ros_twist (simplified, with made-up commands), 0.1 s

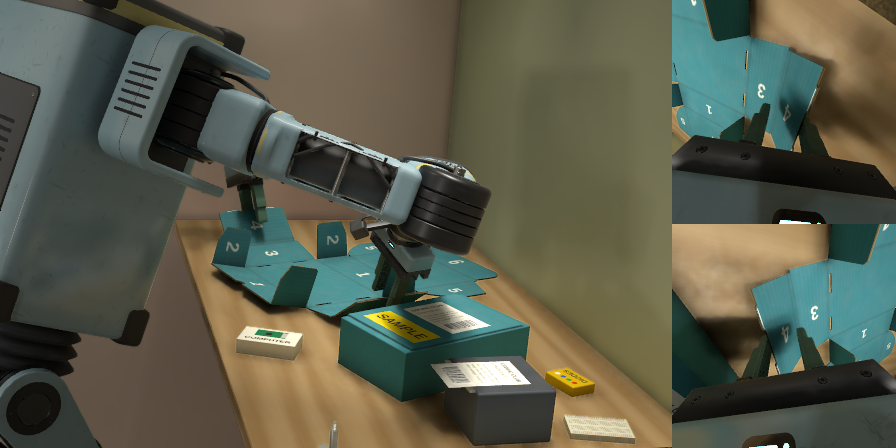R 466 -187 861, 9 38 -92, 12 92 39, 36. L 532 272 863, -2 -40 -92, 12 91 -40, 39. Base. Camera -708 -1408 1444, 63 73 -27, 77 -64 7

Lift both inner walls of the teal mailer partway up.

right_twist: {linear: {x: 0.004, y: 0.014, z: -0.051}, angular: {x: -0.07, y: 0.01, z: 0.06}}
right_gripper: {position: 0.034}
left_twist: {linear: {x: -0.003, y: -0.018, z: -0.058}, angular: {x: 0.12, y: -0.01, z: 0.03}}
left_gripper: {position: 0.034}
cmd_vel: {linear: {x: 0.000, y: 0.000}, angular: {z: 0.00}}
